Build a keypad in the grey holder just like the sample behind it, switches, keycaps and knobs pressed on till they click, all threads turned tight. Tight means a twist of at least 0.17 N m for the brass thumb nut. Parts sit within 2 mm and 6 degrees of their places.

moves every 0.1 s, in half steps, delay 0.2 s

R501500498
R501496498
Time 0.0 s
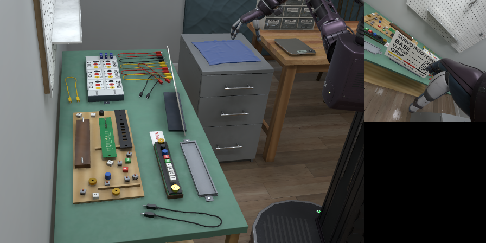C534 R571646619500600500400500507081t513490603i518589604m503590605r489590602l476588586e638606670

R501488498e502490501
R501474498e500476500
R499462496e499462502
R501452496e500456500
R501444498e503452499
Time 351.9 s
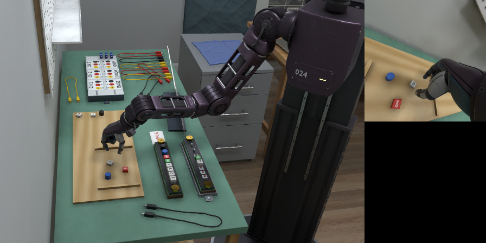C534 R457712516501600500405501530018t513518605i513561605m505536562r492533556l482532550e539673542

hold
hold
R503500499500500500500
hold
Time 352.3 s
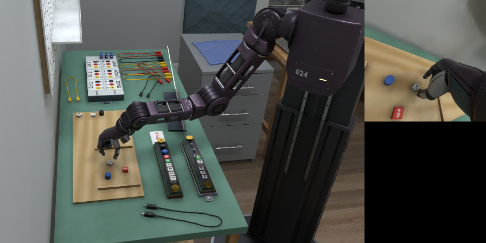C534 R455716516500600500405500532018t513518605i513561605m505536562r492533556l482532550e538672541

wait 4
R504498501
hold
hold
hold
R502518501
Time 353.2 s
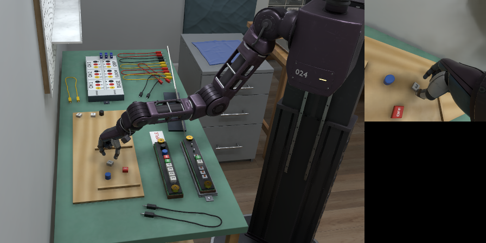C534 R455716516500600500405500532018t513518605i513561605m505536562r492533556l482532550e538672541

R504534501500502500500
R504538499
R503528499
R502514501
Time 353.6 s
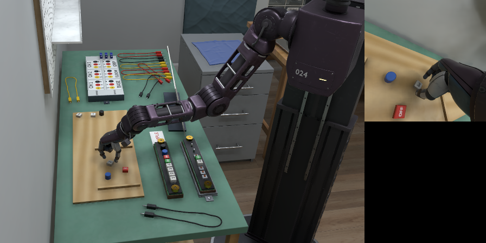C534 R456721517500600500406500533018t513518605i513561605m505536562r492533556l482532550e538672541

hold
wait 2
Rt500507499i500497500
hold
Rt500506500i500497501
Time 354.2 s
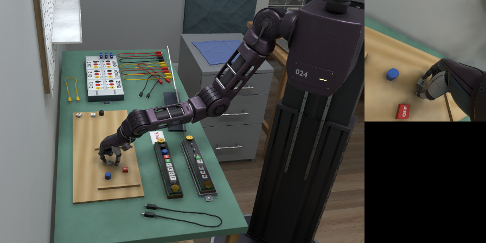C534 R456724517500600500406500533018t513518605i513561605m505536562r492533556l482532550e538672540

Rt500504500i500497500
Rt500503500i500496500
Rt500504500i500495500
Rt500504500i500496500
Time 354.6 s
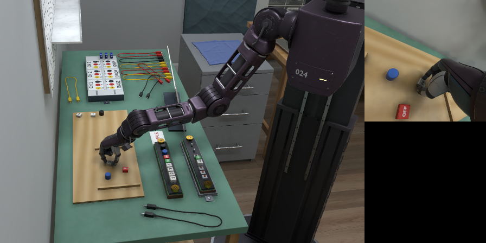C534 R456724517500600500406500533010t513525605i513558606m505536562r492533556l482532550e539672540

Rt499500500i500497500
Rt501511496i502489496m500500499r500500499l500500499
Rt503522491i504478491m500500498r500500498l501500498
Rt504531484i505471485m500500497r500500497
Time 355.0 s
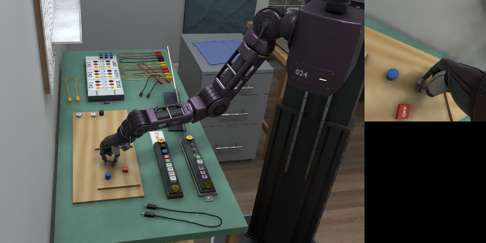C534 R456724517500600500406500533006t513527605i513555606m505536562r492533556l482532550e539672540

Rt504530485l501501498
Rt505528486m500500497r500500498l501500498e495498509
R501498498t508527486i503471485r500500498e489494520
Rm500500497r500500498l500500498e486490525
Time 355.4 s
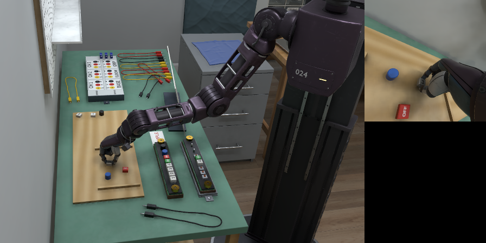C534 R456724517500600500406500533003t510530603i515553605m505536559r492533553l483533548e539672540

R503486499
R503464499500498500500t507528486i504472486m500500497r500500498l500500498
R515440499500494500500
R541422497500488500500i505472486m500500498r500500498l500501498
